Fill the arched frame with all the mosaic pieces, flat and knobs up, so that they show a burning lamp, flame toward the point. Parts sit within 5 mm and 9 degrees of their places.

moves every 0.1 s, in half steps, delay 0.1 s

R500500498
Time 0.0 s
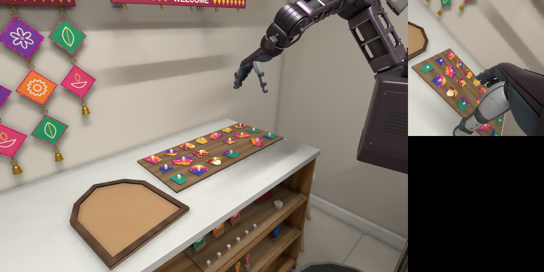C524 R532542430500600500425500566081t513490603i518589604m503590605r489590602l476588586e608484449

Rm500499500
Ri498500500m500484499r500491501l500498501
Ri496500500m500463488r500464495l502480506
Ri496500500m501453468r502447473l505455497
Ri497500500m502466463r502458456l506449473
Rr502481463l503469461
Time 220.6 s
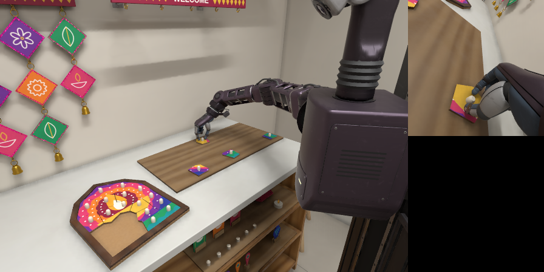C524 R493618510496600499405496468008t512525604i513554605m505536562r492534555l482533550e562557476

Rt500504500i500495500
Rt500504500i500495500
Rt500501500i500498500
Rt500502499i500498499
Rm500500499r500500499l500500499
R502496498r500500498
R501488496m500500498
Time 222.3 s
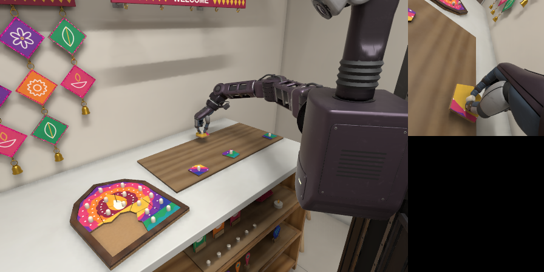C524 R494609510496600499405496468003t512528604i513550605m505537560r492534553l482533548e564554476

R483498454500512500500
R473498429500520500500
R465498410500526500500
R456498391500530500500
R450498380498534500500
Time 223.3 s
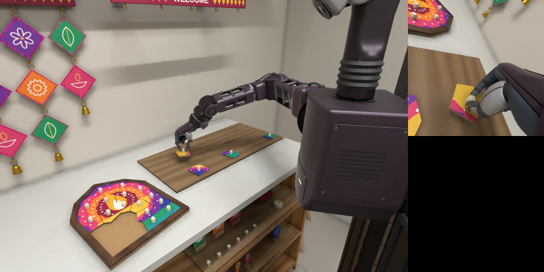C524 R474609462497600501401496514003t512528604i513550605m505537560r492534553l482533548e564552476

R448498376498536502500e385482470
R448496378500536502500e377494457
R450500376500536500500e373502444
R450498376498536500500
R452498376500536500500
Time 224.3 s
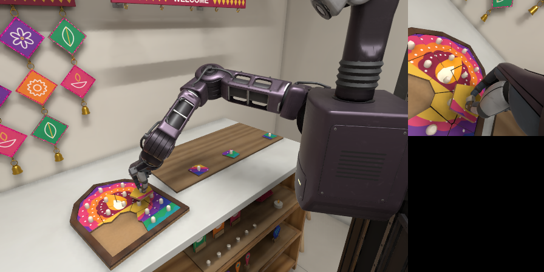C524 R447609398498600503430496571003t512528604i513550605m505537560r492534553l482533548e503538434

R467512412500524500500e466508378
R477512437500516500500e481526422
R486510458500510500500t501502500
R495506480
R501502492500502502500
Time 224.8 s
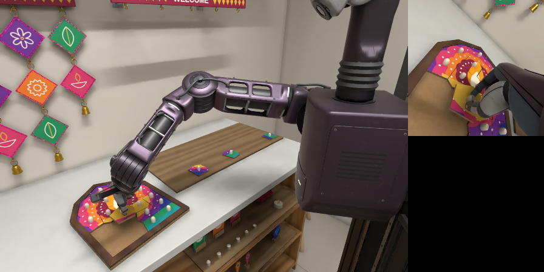C524 R440612380499600503443497582003t513528605i513550605m505537560r492534553l482533548e495539407

hold
hold
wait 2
R502498502
hold
R502500502
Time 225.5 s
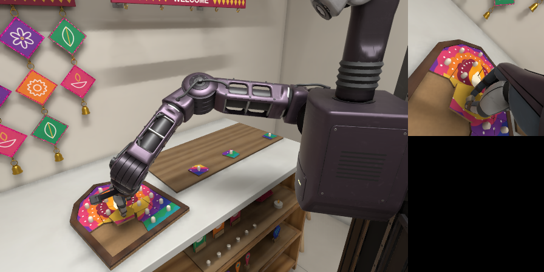C524 R440612380498600503443496582003t513528605i513550605m505537560r492534553l482533548e495540406

R502500500
hold
hold
R502504500498496498500
R500512500497490496500
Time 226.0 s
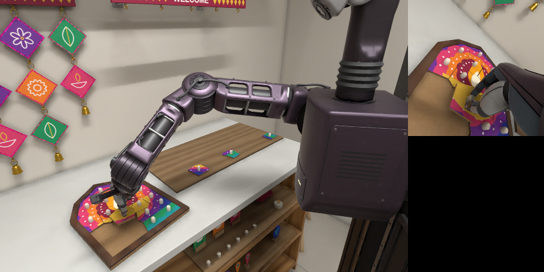C524 R441612380498600503443496582003t513528605i513550605m505537560r492534553l482533548e495540406

R500516502497492496500e500518516
R502516500e497526510
R502516500e499524508
R502514500
R502508502
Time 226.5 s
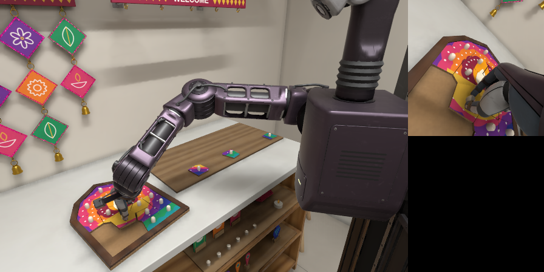C524 R441617381500600502439499580003t513528605i513550605m505537560r492534553l482533548e495544409

R501502504
R501502506
R501500508e500494502
R503500504e500492498
R502500500t500502499i500499500
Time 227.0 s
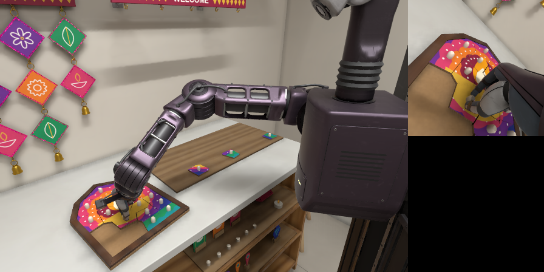C524 R440618383500600502440499580003t513528605i513550605m505537560r492534553l482533548e495545410

Rt500501500
Rt500499500i500501500
Rt500496500i500503500
Rt500495500i500505500
Rt500495500i500505500m500500501r500500501l500500501
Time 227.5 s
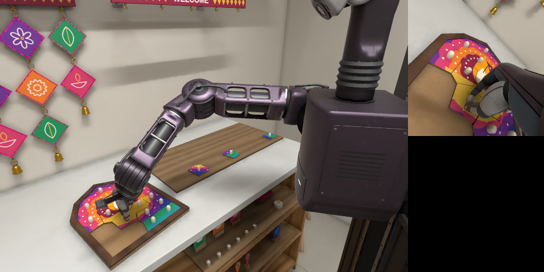C524 R440618382500600502440499580006t513525605i513552605m505537560r492534553l482533548e495544409

Rm500500502
Rt500499500r500500502l500500501
Rt500498500i499503500l500500501
R502488500
R502476500
R506464497503500504500i500501500e504466499
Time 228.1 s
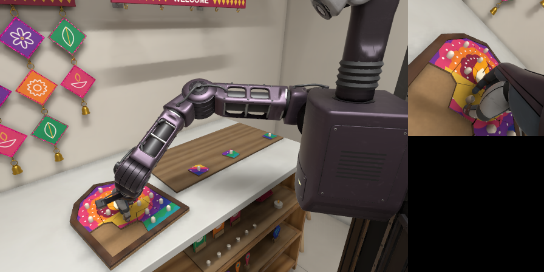C524 R441617382500600502439499580014t513521605i513558605m505537562r492534555l482533550e495544410

R511458494503500506500e503458493
R527462490503500504500e508452497
R539470490e510452501
R531482493e508464497
R514492496e501488496
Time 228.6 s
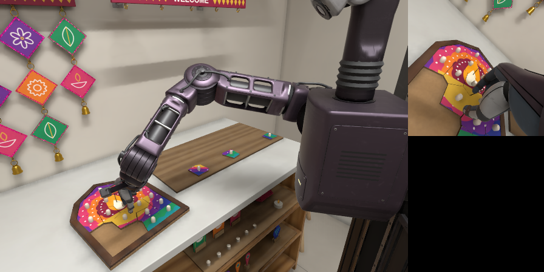C524 R445608381497600503439496579015t513520605i513558606m505537562r492534555l482533550e497533409

hold
hold
hold
B497496500
B491488500
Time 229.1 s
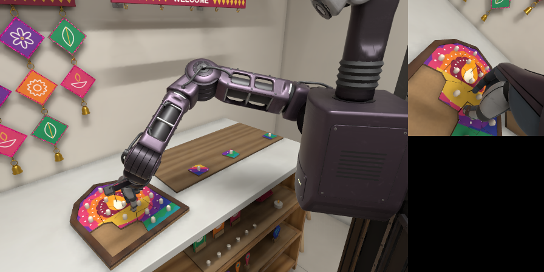C524 R447607381497600503440496580015t513520605i513558606m505537562r492534555l482533550e497532409

B485478500
B479470500
B474462500
B470457500
B466451500
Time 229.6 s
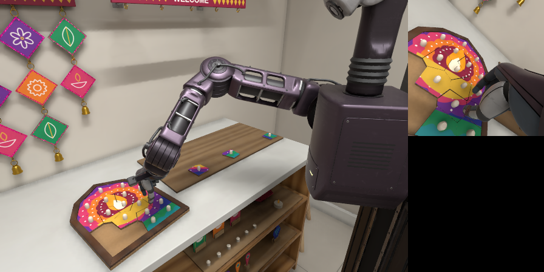C524 R458607391497600503440496580015t513520605i513558606m505537562r492534555l482533550e509531419

B463448500
B462446500
B461445500
B462446500
B464448500
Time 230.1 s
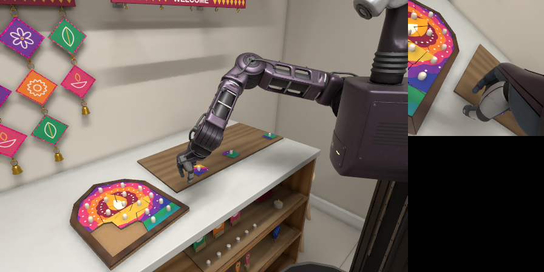C524 R485607414497600503440496580015t513520605i513558606m505537562r492534555l482533550e535532442

B467453500
B470457500
B475464500
B480472500
B485480500
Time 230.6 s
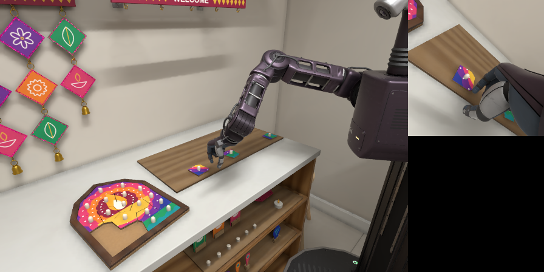C524 R508607434497600503440496580015t513520605i513558606m505537562r492534555l482533550e557532462

B492488501
hold
hold
hold
hold
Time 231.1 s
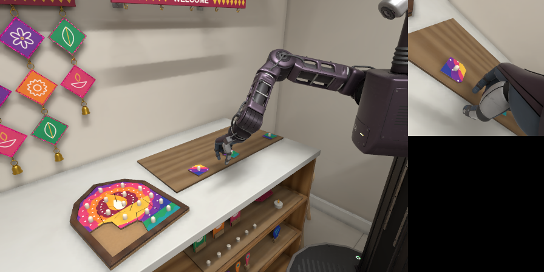C524 R512607438497600503439496579015t513520605i513558606m505537562r492534555l482533550e562532466

R504498501
hold
hold
hold
R510498513500490500500e506484513
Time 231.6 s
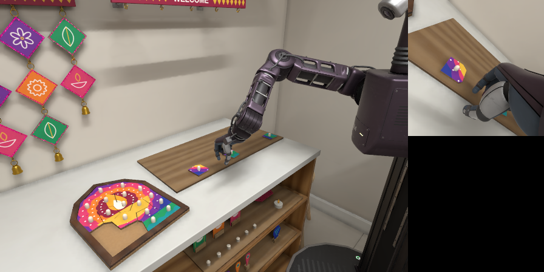C524 R512607438497600503439496579015t513520605i513558606m505537562r492534555l482533550e562532467

R522498527500480500500e513472534
R535498545500468500500e523466561
R543500558500458500500e533472586
R551500573500448500500e547480612
R558500578500444500500e562496632
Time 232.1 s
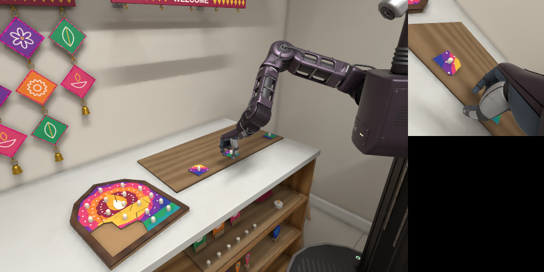C524 R520608449496600502421496561015t513520605i513559606m505537562r492534555l482533550e567526478

R560500578500442500500e580520648
R560500580500442500500e601542651
R558498580500442500500e619554638
R558500580500442500500e635554620
R558500580502442500500e641552595
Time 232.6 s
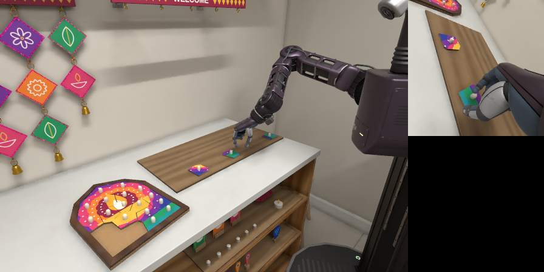C524 R535608470496600500401496512015t513520605i513559606m505537562r492534555l482533550e589532515

R560500580502442500500e644546572
R556500577500446498500e628532548
R551500573500448498500
R546498568502450500500
R543500562502452502500e581528512
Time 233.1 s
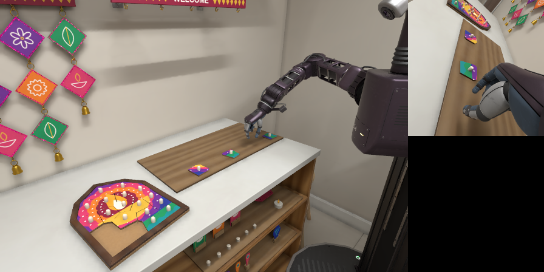C524 R549608491497600498407496463015t513520605i513559606m505537562r492534555l482533550e623541532

R545500562500452500500e568542508
R551502569500448498500e555538506
R555500575502442500500
R558498576500440500500
R555498575500442500500
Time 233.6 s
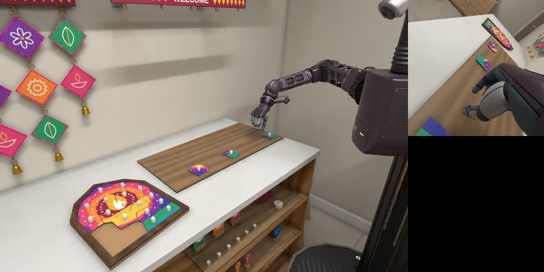C524 R563608510497600497433496426015t513520605i513559606m505537562r492534555l482533550e640549534

R546498564500448500500
R538500551500458500500
R528500536502470500500
R517500522502480498500
R507498509502490498500
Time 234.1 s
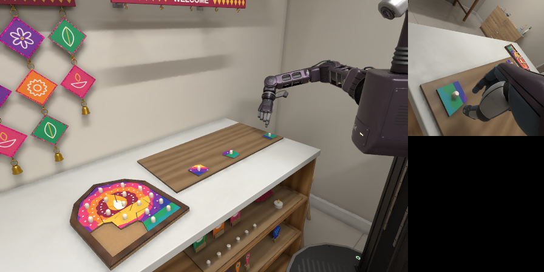C524 R573608524497600495465495407015t513520605i513559606m505537562r492534555l482533550e642550534

hold
R500500498
hold
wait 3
R499500496
hold
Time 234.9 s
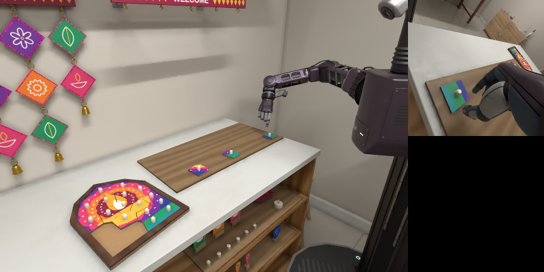C524 R573608525498600496467495406015t513520605i513559606m505537562r492534555l482533550e641550534

R500500498
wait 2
R501504490
R505514479t500501500i500499500
R508522473
R508528471t500502500i500498500
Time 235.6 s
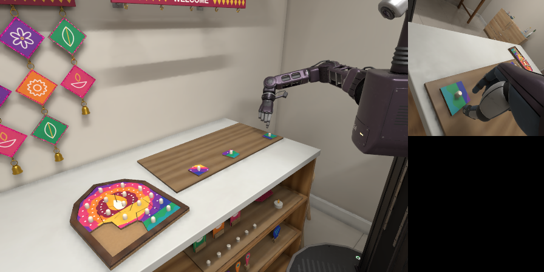C524 R574609523499600496467495406015t513520605i513558606m505537562r492534555l482533550e641550534

R505530477t500503499i500497499
R502528486t500503499m500500499r500500499l501500499
R501524494m501500500l501500500
R502518498t500501500i500499500m500500499l500500499
R502510498r500500499
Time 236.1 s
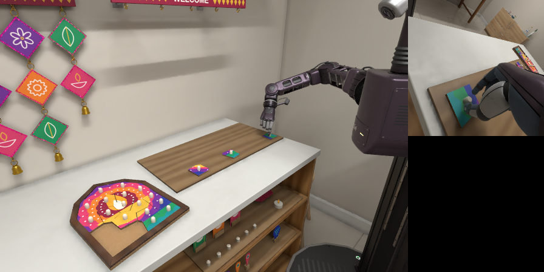C524 R575617518498600496467495406009t513524604i513555605m505536561r492534555l482533549e641551534

Rm500500499
R500500498m500500499r500500499
Rt500503501i500497501m500500502r500500501l500500501
Rr500500502
Rt500504500i500496500
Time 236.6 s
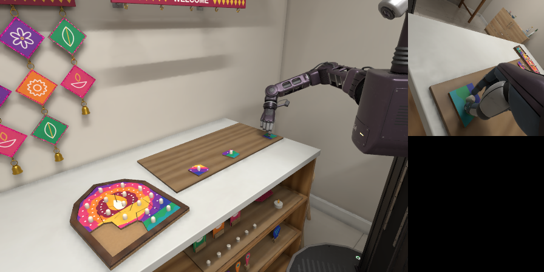C524 R575618518498600496467495406007t513525605i513554606m505536561r492534554l482533549e641551534

Rt499506500i500494500
Rt499506500i500494500
Rt500502499i500497499
R500498498m500500499r500500499
R500492498t501502498m500500498r500500498l501500499
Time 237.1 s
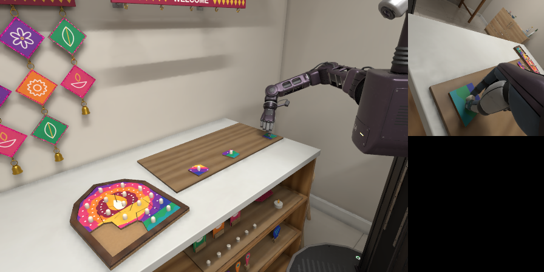C524 R575618518498600496467495406003t512528605i513550606m505536563r492534556l482533550e641551534

R500484498
R500472498m500500498
R500466498
R500466498
R500472498
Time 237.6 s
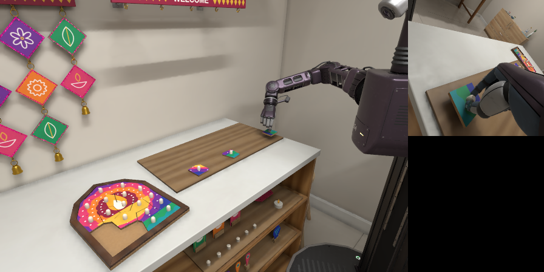C524 R575612518498600496467495406003t513528604i513550605m505537560r492534554l483533549e642551534

R500482498
hold
hold
hold
B502503500
B507510500
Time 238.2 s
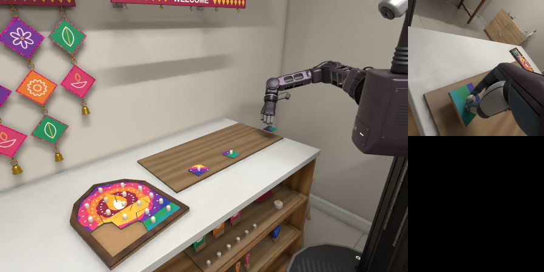C524 R575609518498600496467495406003t513528604i513550605m505537560r492534554l483533549e643550534

B514520500
B521529500
B528538500
B532544500
B535549500
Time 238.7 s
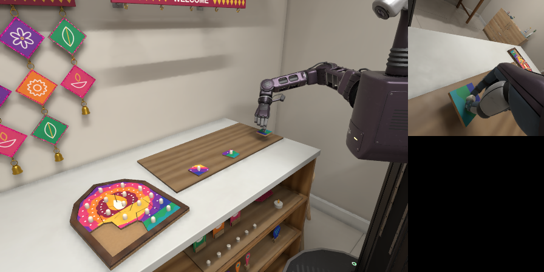C524 R564609509498600496467495406003t513528604i513550605m505537560r492534554l483533549e632550524

B537551500
B538552500
B537551500
B535549500
B532544500
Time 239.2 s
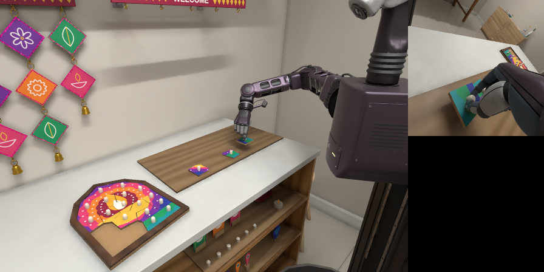C524 R538609487499600496467495406003t513528604i513550605m505537560r492534554l483533549e606550502

B528538500
B522530500
B515521500
B508511500
hold
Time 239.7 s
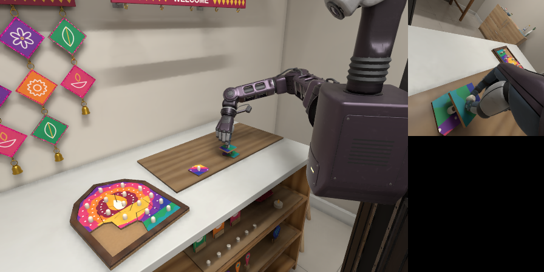C524 R519609471499600496467496406003t513528604i513550605m505537560r492534554l483533549e588551487

hold
hold
hold
hold
hold
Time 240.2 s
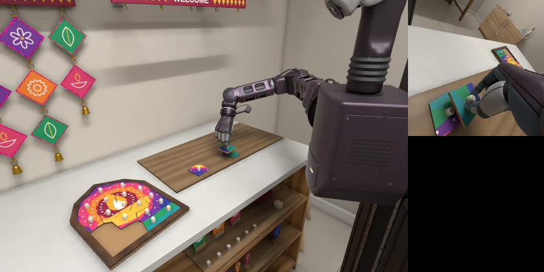C524 R519609471498600496467495406003t513528604i513550605m505537560r492534554l483533549e588551486

hold
R489498481500506500500
R474498461500514500500
R459500439500522500500
R449500425500528500500
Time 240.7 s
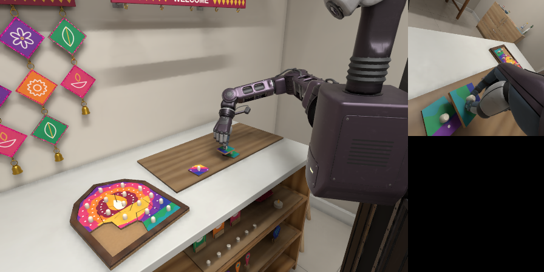C524 R517609467498600496463495407003t513528604i513550605m505537560r492534554l483533549e587550487

R438498408500534502500
R431498399500538502500
R428498395498538502500e428482494
R428498393498540502500e414474490
R428498393498540502500e398476481
